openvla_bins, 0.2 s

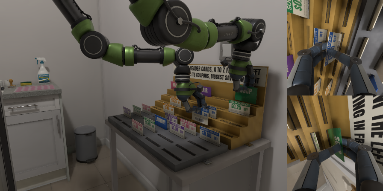R 398 -21 759, 43 69 58, 74 -64 22, 0, tips 0 6 135, 12 18 146, -12 18 146. L 228 68 802, 54 79 31, -68 62 -40, 0, tips 0 -8 136, 12 -21 146, -12 -21 146. Base. Camera 305, -1 -98 -20

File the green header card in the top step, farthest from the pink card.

128 129 128 128 129 128 0 128 128 128 128 128 128 128 128 128 128 128 128 128 128 128 0 128 128 128 128 128 128 128 128 128 128 128 128
